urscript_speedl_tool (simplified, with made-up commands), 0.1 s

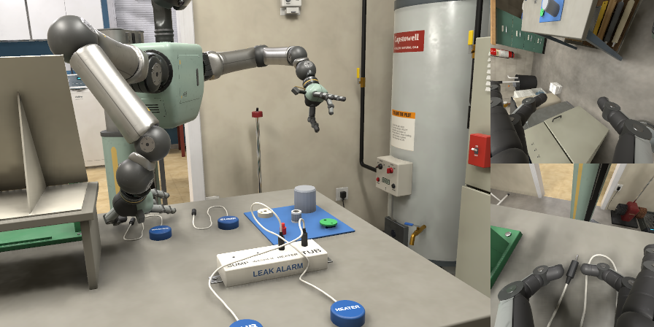R -307 374 1041, -28 65 71, 87 -14 48, 22, tips 0 -21 129, 23 102 129, 0 19 130, -23 102 129. L 265 211 1514, 16 71 -68, -39 68 62, 80, tips 0 50 145, 23 -103 129, 0 -48 146, -23 -103 129. Base. Camera 391, -1 23 97, 100 4 0

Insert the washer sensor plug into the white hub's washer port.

right: speedl(in_tool([-0.009, -0.002, 0.004, -0.33, -0.05, 0.29]), a=5)
right: rq_move(210)
right: set_thumb([0.000, 0.000, 0.000])
right: set_index([0.000, 0.000, 0.000])
right: set_middle([0.000, 0.000, 0.000])
right: set_ring([0.000, 0.000, 0.000])
left: speedl(in_tool([0.000, 0.000, 0.000, 0.00, 0.00, 0.00]), a=5)
left: rq_move(93)
left: set_thumb([0.000, 0.000, 0.000])
left: set_index([0.000, 0.000, 0.000])
left: set_middle([0.000, 0.000, 0.000])
left: set_ring([0.000, 0.000, 0.000])
set_base([0.000, 0.000, 0.00])
